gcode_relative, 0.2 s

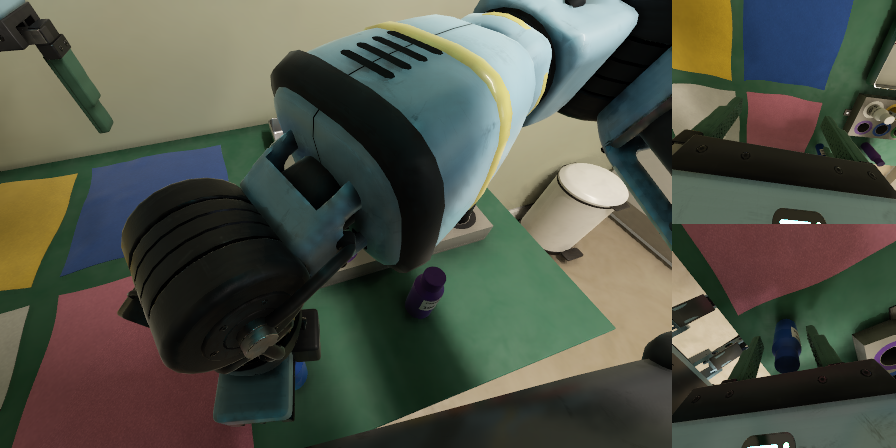R 303 26 53, 0 0 -100, 99 -13 0, 61. L 537 227 221, 0 0 -100, 0 -100 0, 110. Base. Head -12 52. Camera 221 -16 389, 60 -13 -79, -21 -98 0

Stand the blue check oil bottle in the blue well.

T1 G91 G1 X-0.4 Y0.3 Z-3.3
